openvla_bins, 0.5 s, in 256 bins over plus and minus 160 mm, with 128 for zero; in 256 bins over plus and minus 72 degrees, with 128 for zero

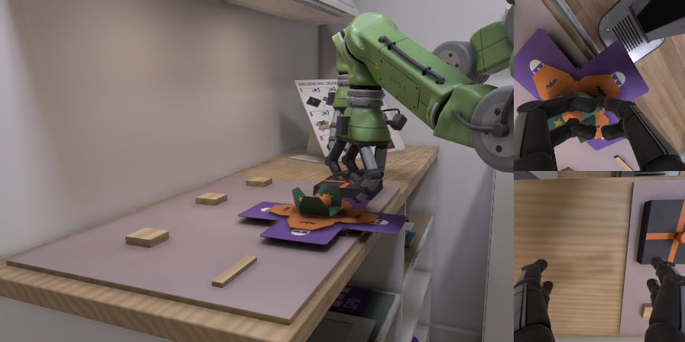R 237 -70 1245, 2 98 19, -43 18 -88, 126, tips 19 -82 142, 18 81 142, -18 81 142, -18 -81 142. L 173 39 825, -3 98 21, 43 20 -88, 0, tips 0 2 148, 18 -11 109, -18 -11 108, -18 11 108. Base. Camera 1124, -2 -98 -18

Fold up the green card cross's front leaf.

128 128 128 128 128 128 254 128 128 128 128 128 128 128 128 128 128 128 128 101 124 141 125 129 123 0 128 124 126 128 128 128 128 128 128 128 128 128 128 128 128
